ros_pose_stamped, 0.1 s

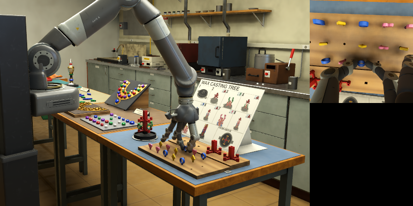R 509 -312 27, -1 -5 -100, 21 98 -6, 20, tips 0 -23 176, 30 120 161, 0 21 178, -30 121 160. Base. Camera -616 -1223 480, 71 68 -19, 70 -72 1
pose: {position: {x: 0.5094, y: -0.3123, z: 0.0267}, orientation: {x: -0.105, y: -0.994, z: 0.027, w: 0.003}}
gripper: {position: 0.0202}
thumb: {thumb_x: 0.0000, thumb_y: -0.0226, thumb_z: 0.1758}
index: {index_x: 0.0303, index_y: 0.1204, index_z: 0.1608}
middle: {middle_x: 0.0000, middle_y: 0.0209, middle_z: 0.1777}
ring: {ring_x: -0.0303, ring_y: 0.1214, ring_z: 0.1600}
base: {forward: 0.0000, left: 0.0000, turn_left: 0.000}

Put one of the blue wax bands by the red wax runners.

pose: {position: {x: 0.5094, y: -0.3124, z: 0.0341}, orientation: {x: -0.105, y: -0.994, z: 0.027, w: 0.003}}
gripper: {position: 0.0157}
thumb: {thumb_x: 0.0000, thumb_y: -0.0212, thumb_z: 0.1758}
index: {index_x: 0.0303, index_y: 0.1205, index_z: 0.1598}
middle: {middle_x: 0.0000, middle_y: 0.0187, middle_z: 0.1769}
ring: {ring_x: -0.0303, ring_y: 0.1209, ring_z: 0.1600}
